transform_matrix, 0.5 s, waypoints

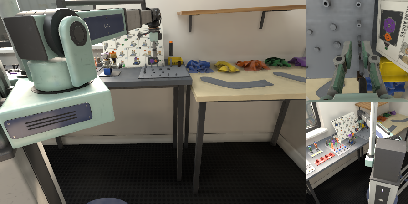R 586 482 942, -1 0 -100, 48 88 0, 19. Base. Camera 68 -543 1161, 39 81 -44, 89 -45 -5
matrix: -0.878 0.480 -0.006 0.586 0.480 0.878 0.001 0.482 0.006 -0.002 -1.000 0.942; gripper: 0.019
base: 0.000 0.000 0.000

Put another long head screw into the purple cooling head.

matrix: -0.877 0.480 -0.002 0.601 0.480 0.877 0.000 0.480 0.001 -0.001 -1.000 0.924
